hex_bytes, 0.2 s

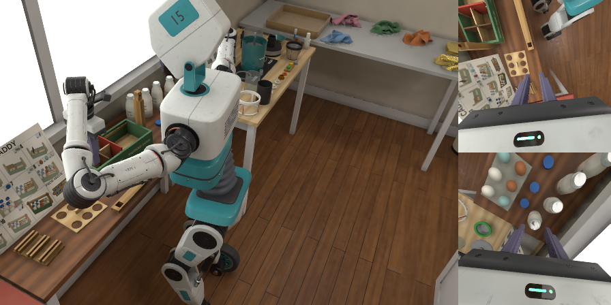R -240 992 1826, 0 100 0, -100 0 4, 54. L -385 861 972, 0 100 0, 84 0 -54, 26. Base. Camera 1184, 4 64 77, 100 -6 0

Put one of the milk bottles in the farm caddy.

7FC7FE8038008008009447FA8087F9809804806CC6800800800
